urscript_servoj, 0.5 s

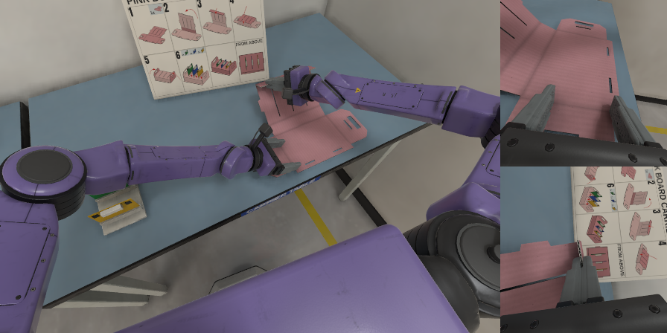R joints 88 72 71 104 46 7 -44, 629 -279 115, 80 43 -42, 44 5 90, 2. L joints 86 -3 58 81 108 -3 -14, 431 -256 20, 10 -87 -49, -99 -11 0, 79. Torso joints 735. Base. Head -20 60. Camera 110 -22 614, 47 -17 -87, -34 -94 0
servoj([1.5441, 1.2615, 1.2371, 1.8113, 0.8098, 0.1240, -0.7727]) # right
rq_move(249) # right
servoj([1.5088, -0.0576, 1.0114, 1.4091, 1.8878, -0.0597, -0.2506]) # left
rq_move(41) # left
set_torso([0.735])
set_base([0.000, 0.000, 0.0000])
set_head([-0.3488, 1.0519])

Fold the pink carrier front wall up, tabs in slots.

servoj([2.1029, 1.2464, 0.8493, 1.8573, 1.5933, 0.5485, -1.4598]) # right
rq_move(255) # right
servoj([1.4980, -0.0697, 1.0072, 1.3871, 1.8753, -0.0398, -0.2530]) # left
set_base([0.000, 0.000, -0.0004])
